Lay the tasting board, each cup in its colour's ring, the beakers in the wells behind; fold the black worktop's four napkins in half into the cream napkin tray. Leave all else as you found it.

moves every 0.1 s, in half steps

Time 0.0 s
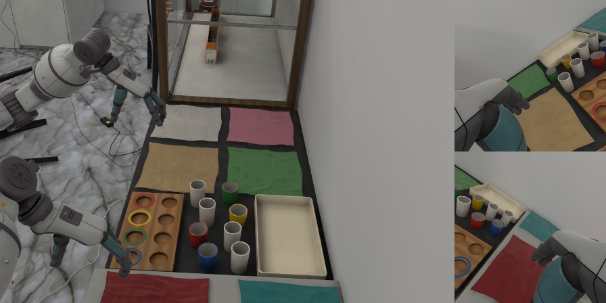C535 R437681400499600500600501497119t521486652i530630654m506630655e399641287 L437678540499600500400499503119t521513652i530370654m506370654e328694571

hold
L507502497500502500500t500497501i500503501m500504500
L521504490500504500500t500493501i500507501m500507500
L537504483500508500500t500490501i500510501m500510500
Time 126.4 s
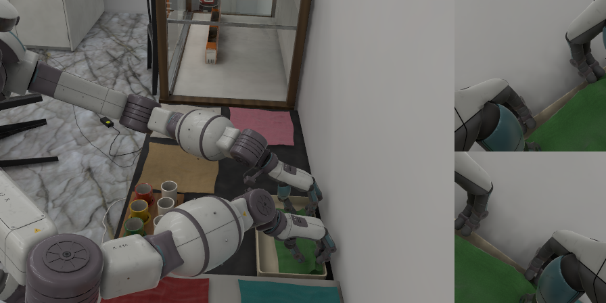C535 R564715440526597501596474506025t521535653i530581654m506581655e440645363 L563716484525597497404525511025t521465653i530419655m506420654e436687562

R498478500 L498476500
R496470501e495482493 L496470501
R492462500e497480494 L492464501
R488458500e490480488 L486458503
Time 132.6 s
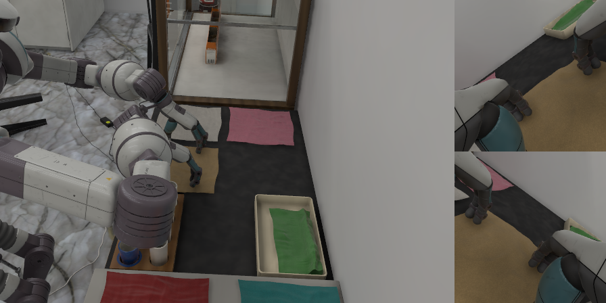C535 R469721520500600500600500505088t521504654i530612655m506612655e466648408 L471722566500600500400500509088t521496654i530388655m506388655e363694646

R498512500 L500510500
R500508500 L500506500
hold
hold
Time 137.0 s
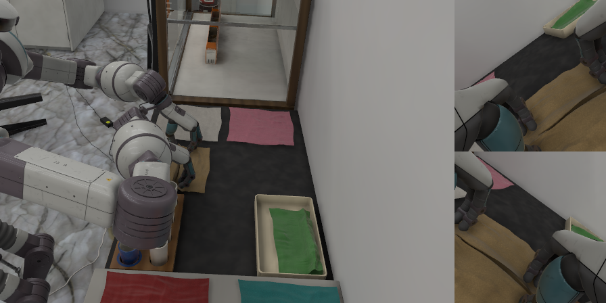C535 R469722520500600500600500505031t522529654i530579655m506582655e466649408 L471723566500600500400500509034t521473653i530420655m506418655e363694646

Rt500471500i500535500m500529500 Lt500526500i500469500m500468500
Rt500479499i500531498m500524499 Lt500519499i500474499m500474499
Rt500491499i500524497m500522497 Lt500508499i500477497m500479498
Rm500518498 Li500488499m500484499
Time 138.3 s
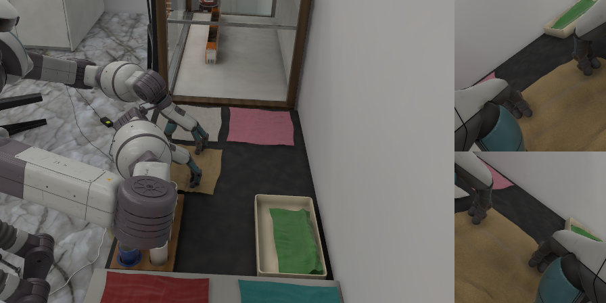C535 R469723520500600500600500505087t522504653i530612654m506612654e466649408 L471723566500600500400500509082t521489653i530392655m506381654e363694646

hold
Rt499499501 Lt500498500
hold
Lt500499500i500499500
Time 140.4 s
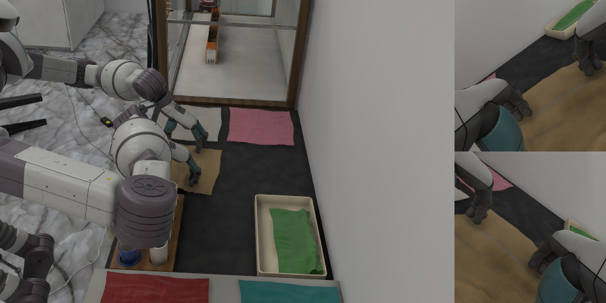C535 R469721520500600500600500505084t522505653i530610655m506610654e466648408 L471721566500600500400500509085t521494653i530390655m506388654e363694646

hold
R502500500t500505500i500496500m500496500 L502500500t500497500i500503500m500503500
R502498500t500508500i500493500m500492500 L506498499t500493500i500507500m500507500
R502498500t500511500i500490500m500489500 L508498500t500490500i500509500m500510500
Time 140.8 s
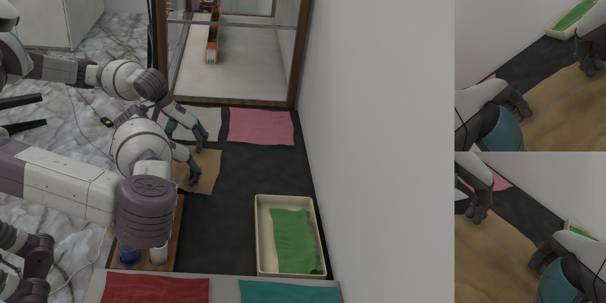C535 R469721520500600500600500505074t522511653i530606655m506605654e466648408 L472721566500600500400500509077t521491653i530394655m506393654e364694646

R502498500t500511500i500489500m500489500 L508498500t500489500i500510500m500511500
R502498500t500503500i500495500m500499500 L508500499t500490500i500510500m500511500
R502498500t500503500m500499500 L506498499t500493500i500504500m500505500
R502498500t499499500i500499500m500498500 L506498499t500498500i500504500m500504500
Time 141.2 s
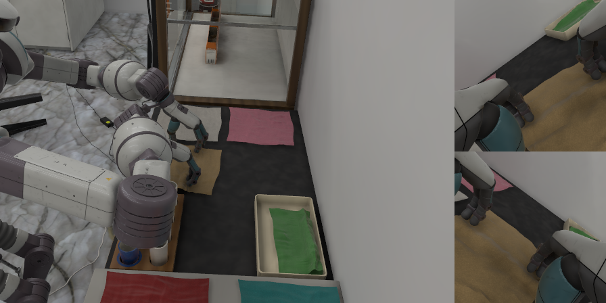C535 R469720520500600500600500505061t522518653i530599655m506600654e466648407 L473720566500600500400500509055t521479653i530403655m506404654e365694645

R502498500t499503500i500495500m500495500 L508498500t500498500
R504498501t500504500m500495500 L508498500i500504500
Ri500498500m500499500 L506498501t500500499i500501500e504494501
Rt501500500i500499500m500499500 Lt500499500e502494502
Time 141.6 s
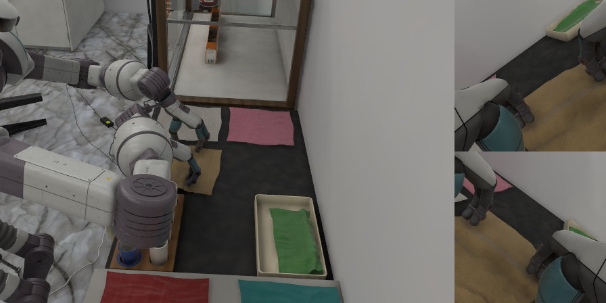C535 R470720520500600500600500505053t521521653i530594655m506595654e466648407 L475720566500600500400500509052t521479653i530406655m506406654e367694645

Rt500499500 L502500500
Rt500503500i500497500m500498500
Rt500501500i501500500m500499500
Rt500501500i500501500
R498506498 L498506502
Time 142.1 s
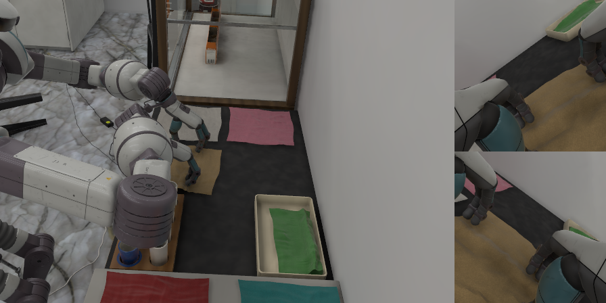C535 R470720520500600500600500505052t522522653i530594655m506594654e466648407 L475720566500600500400500509051t521478653i530406655m506406654e367693645

R496512499 L498514500
R496514501 L498516500
R496512501 L498512500
R498508500 L498508500
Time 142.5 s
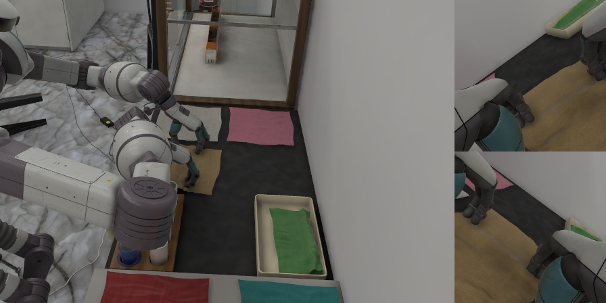C535 R469723520500600500600500505052t522522653i530594655m506594654e466650407 L475723566500600500400500509051t521478653i530406655m506406654e366694645

R498506500
Lt500501500
L500506500
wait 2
Rt500503500i500496500m500497500 Lt500497500i500505500m500503500
Rt500506500i500493500m500493500 Lt500493500i500508500m500507500
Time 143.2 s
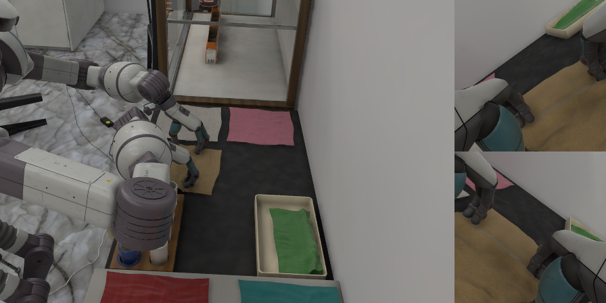C535 R469723520500600500600500505049t521523653i530593655m506592654e466650408 L475723566500600500400500509049t521477653i530407655m506408654e365694645

Rt500510500i500490500m500490500 Lt500490500i500511500m500510500
Rt500512500i500488500m500489500 Lt500487499i500512499m500511500
Rt500512500i500494500m500495500 L502506500t500487499i500507499m500505500
Rt500506500i500495500m500495500 Lt500494500i500505500m500505500
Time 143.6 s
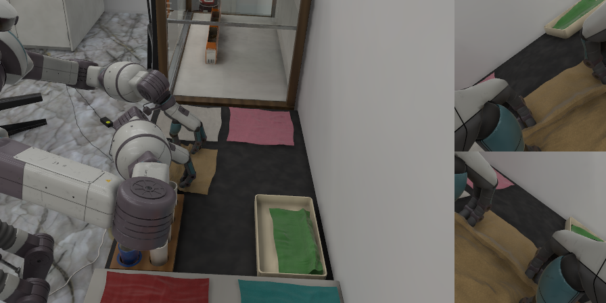C535 R468722520500600500600500505031t521530654i530582655m506581654e466650408 L474723566499600500400499509030t521469654i530419654m506418654e365694645

Rt500506499i500496500 Lt501495500
Rt500503499i500499500m499500500 Lt501494499m500503500
Rt501508498i500497499m500499499 Lt501495499i500502500m500501500
Rt501511498i500495498m500498499 Lt501490498i500505499m500502500
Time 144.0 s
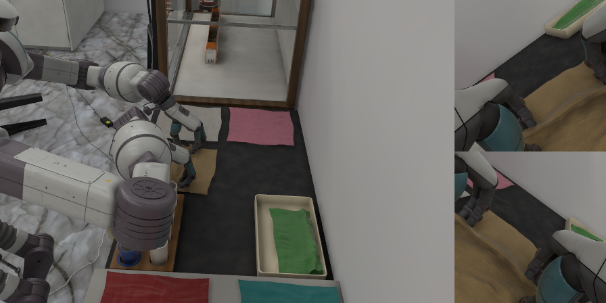C535 R469723520500600500600500505027t521532653i530579655m505580654e466650408 L474723566499600500400499509026t521467654i530421655m506421654e366694645

Rt501511498 Lt501489498i500506498m500503499
Li500506498
Ri500498500m500499500
Lt500496499i500501500
Rt500503499m500499500 Lt500498500i500499501
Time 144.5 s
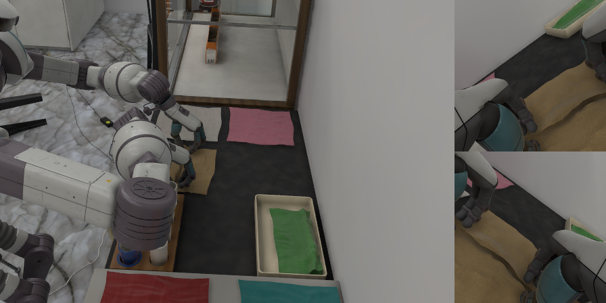C535 R469723520500600500600500505014t522541652i530573653m506577654e466650408 L474723566500600500400500509013t522460652i529428653m506424654e365694645

Ri500499500m500499500 Lt500499500
Rt500502500 Lt500500501
Rt499501500
Rt499500500 Lm500501501
Rt499499500i500501500
Rt499498501i500501501
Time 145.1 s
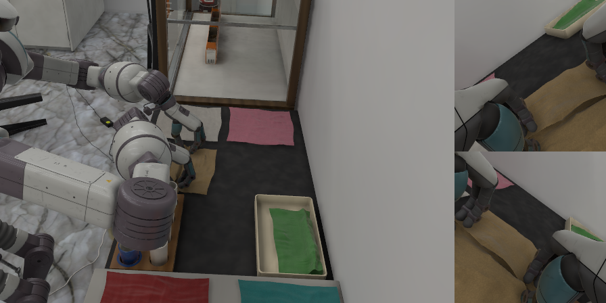C535 R469723520500600500600500505013t522542652i530573654m506576654e466650408 L474723566500600500400500509014t522460653i529427654m506425654e366694644

Rt499498501i500502501m500500501 Lm500501500
Rt499497501
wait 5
Rt500504499i500498499m500498499 Lt500495498i500504499m500502499
Rt501512497i500492498m500495499 Lt501486495i500510497m500505498
Rt502521493i500486495m500493497 Lt502477492i500514495m500508497
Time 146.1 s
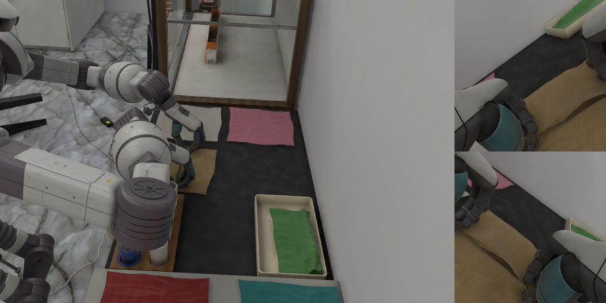C535 R469723520500600500600500505004t523547651i530569653m506573654e466650408 L474723566500600500400500509000t522451650i529434652m506428653e365694644

Rt502521492i500487495m500493497 Lt502479492i500512495m500507497
Ri500489496m500493498 Lt502486495
Lt502487495i499510496m500503499
Rt501516494i499488495 Lt503487495i499511496
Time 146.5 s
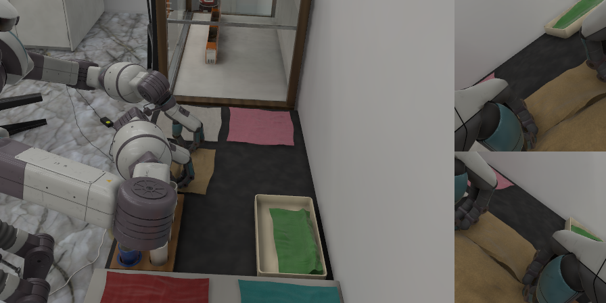C535 R469723520500600500600500505000t523551650i530569653m505571654e466650408 L474723566500600500400500509000t521446649i529434652m506434651e365695644

Rt501516494i499487495m501493497 Lt503486495m500502500
Rt501517494 Li500512496m500502500
Ri499486495 Lt503485494i500513495m500503499
Rm500492497
Rt502517493i499485494 Lt503484494i499514495
Rt502518493i500485494 Lm501502500
Lm501503500
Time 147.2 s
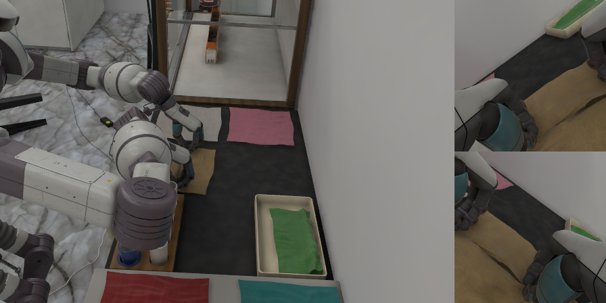C535 R469723520500600500600500505000t522551650i529569654m505571654e466650408 L474723566500600500400500509000t521446650i529435653m506436651e365695644

Rm501492497 Lt503483493i500515494
Lt503482493m500504499
Rt502518493i499484494 L500500500
R500500500m501494497
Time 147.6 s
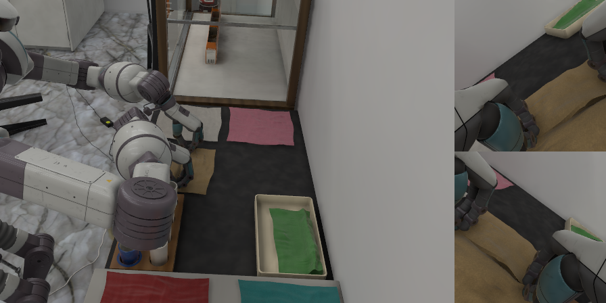C535 R469723520500600500600500505000t523551651i530569654m506568653e466650408 L474723566500600500400500509000t521446651i531435654m506437652e365694645

R500498500t502519493 L500496500t503481492
R500496500i500484494 L500492500i498515493m500504498
R500490500t502520492i500483493m500495498e502488500 L500488500
R500486500m500494498 L500486500
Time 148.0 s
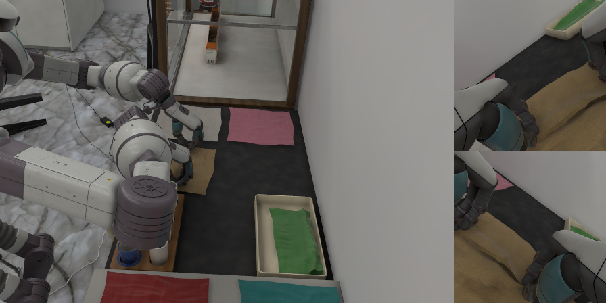C535 R469721520500600500600500505000t522551651i530568654m506566652e466649408 L474721566500600500400500509000t521446651i531435653m506438652e366694645

R500482500 L500482500
R500482500i499483493 L500480500
R500480500t502519492 L502480500
R500482500t503517493m500497499 L502482500
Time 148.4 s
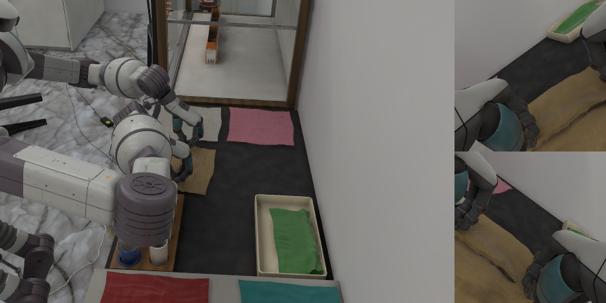C535 R469717520500600500600500505000t521555650i530566654m506563652e466647407 L475717566500600500400500509000t521446651i531435653m506438652e367693645

R500486500 L500486500
Rt500494503i500500501m500502503 Lt503484494i498514495m500502499
Rt500496503i500498501m500501503 Lt501492496i498508497m500501500
Rm500501502 Lt500499499i499504499m500498501
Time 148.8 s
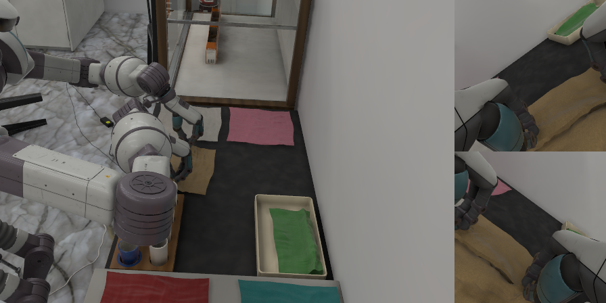C535 R469716520500600500600500505000t520551653i530566655m506564655e466646407 L474716566500600500400500509000t521447651i530435654m506437652e368692645

Rt502506498i500493497m500497498 Lt500505501i500500501m500497502
Rt502511497i499491497m500496498 L500502500t500505501i501498501m500496502
Rt501503499i500497499m500499500 L502502500t500510501i500492501m500491502
Rt501501500 Lt500514501i500486500m500486500
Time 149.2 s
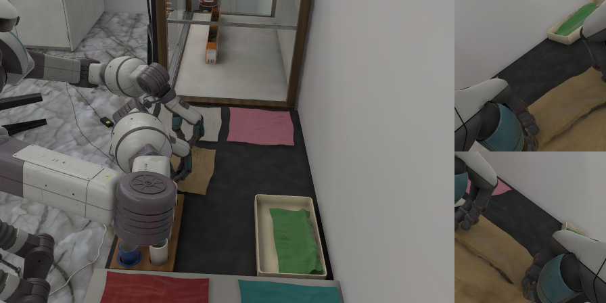C535 R469716520500600500600500505000t520552653i530565655m506563654e466646407 L475716566500600500400500509006t521456652i531430655m506430654e368693645

Ri500498499 Lt500513501i500485500m500487500
Li500490500m500491500
hold
hold
L500502500t501500500i499501499
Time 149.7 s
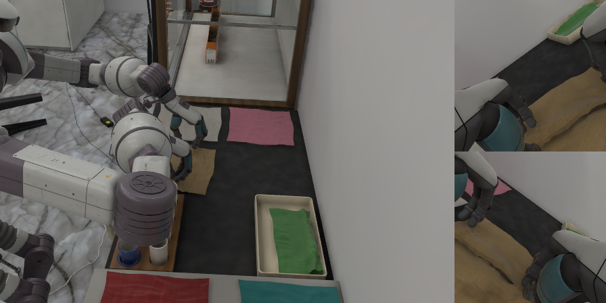C535 R469716520500600500600500505000t521551653i530566655m506563654e466646407 L475716566500600500400500509028t521466653i531417655m506418654e368693645

L502506498
L502510498
L500512498
L500514500
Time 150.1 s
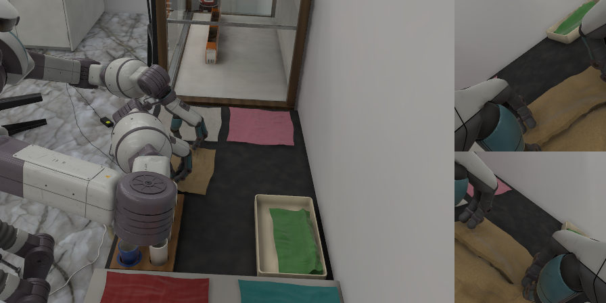C535 R469716520500600500600500505000t521551653i530566655m506563654e466646407 L475718566500600500400500509027t521466653i530419654m506418654e368693644

L500514500
L500514500
L500512500
L500510502
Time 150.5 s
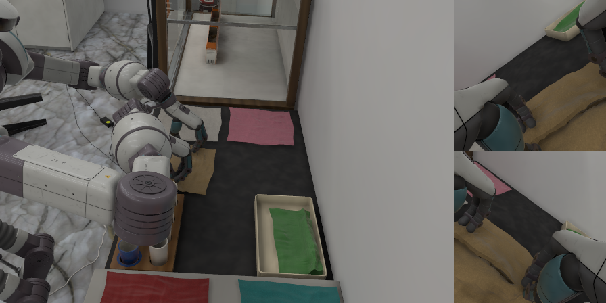C535 R469716520500600500600500505000t521551653i530566655m506563654e466646407 L475720566500600500400500509027t521466653i530419654m506418654e367694644

L500510502
L500508500
L500506500
L500504500
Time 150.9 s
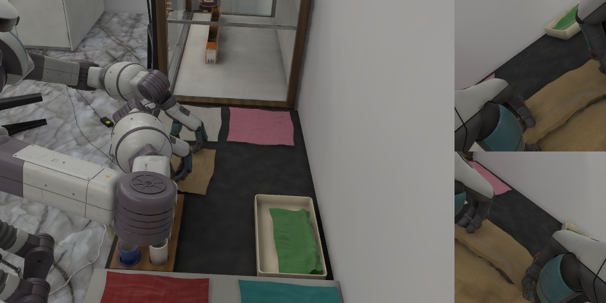C535 R469716520500600500600500505000t521551653i530566655m506563654e466646407 L475722566500600500400500509027t521466653i530419654m506418654e366695644

L500504500
hold
hold
Lt500503500i500496500m500496500
Lt500508500i500493500m500493500
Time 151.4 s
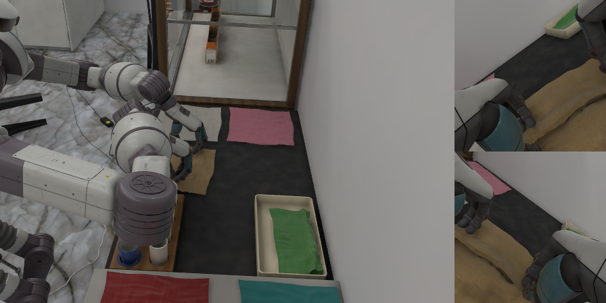C535 R469716520500600500600500505000t521551653i530566655m506563654e466646407 L475723566500600500400500509028t521466653i530418654m506417654e366695644

Rt501501499 Lt500513500i500490500m500490500
Lt500517500i500489500m500489500
Lt500518500i500489500m500487500
L500502500t500518500i500487501m500484500
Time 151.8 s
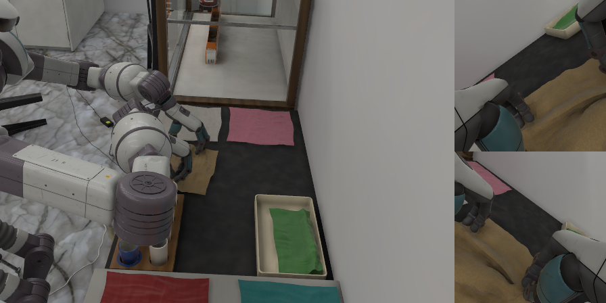C535 R469716520500600500600500505000t521551652i530565655m506563654e466646407 L475723566500600500400500509059t521484653i530405654m506405654e366695644

Lt500511500i500485500m500482500
Rt501502500 Lt500506500i500483500m500482499
Lt500501500i500486499m500487499
Li500496499
